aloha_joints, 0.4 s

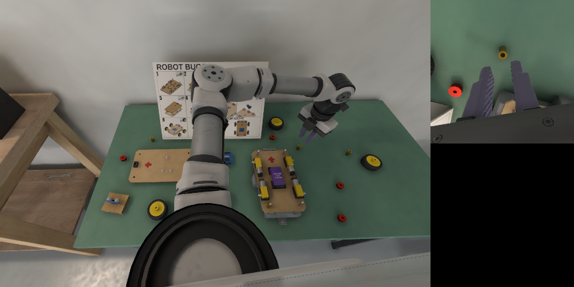R joints 2 94 99 91 86 82 153, 621 -402 81, 1 0 -100, -91 -42 -1, 22. Torso joints 652. Base. Head -7 54. Camera 242 -9 634, 58 -7 -81, -13 -99 0
[0.028, 1.649, 1.719, 1.593, 1.502, 1.424, 2.665, 0.20, 0.652, 0.000, 0.000, 0.000, -0.128, 0.948]

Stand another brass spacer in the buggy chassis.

[0.032, 1.630, 1.739, 1.589, 1.522, 1.404, 2.663, 0.22, 0.652, 0.000, 0.000, 0.000, -0.128, 0.948]
